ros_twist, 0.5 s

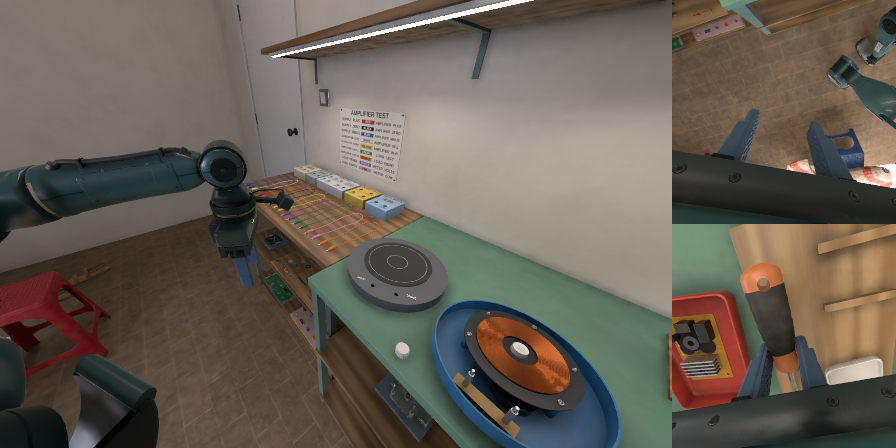R 464 -594 82, -2 0 -100, 86 -51 -1, 26. L 369 311 176, 0 1 -100, -86 -51 0, 55. Base. Camera 114 32 480, 80 30 -51, 35 -94 0

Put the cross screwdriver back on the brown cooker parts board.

right_twist: {linear: {x: -0.001, y: 0.001, z: -0.075}, angular: {x: 0.00, y: 0.00, z: 0.00}}
right_gripper: {position: 0.000}
left_twist: {linear: {x: 0.000, y: 0.000, z: 0.000}, angular: {x: 0.00, y: 0.00, z: 0.00}}
left_gripper: {position: 0.055}
cmd_vel: {linear: {x: 0.000, y: 0.000}, angular: {z: 0.000}}
